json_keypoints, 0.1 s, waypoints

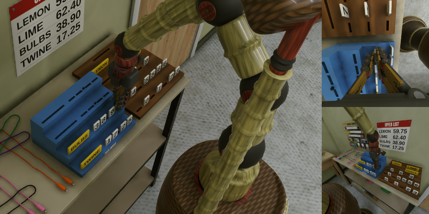R 489 40 90, 0 0 -100, -98 -21 0, 8. Camera -227 766 1302, 39 -52 -76, -66 -73 17
{"arm": {"points": [488.7, 40.1, 209.8, 502.3, 43.0, 89.8, 475.2, 37.0, 89.8]}}

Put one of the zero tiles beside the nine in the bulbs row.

{"arm": {"points": [489.1, 40.8, 209.6, 507.2, 44.5, 89.6, 471.0, 36.3, 89.7]}}
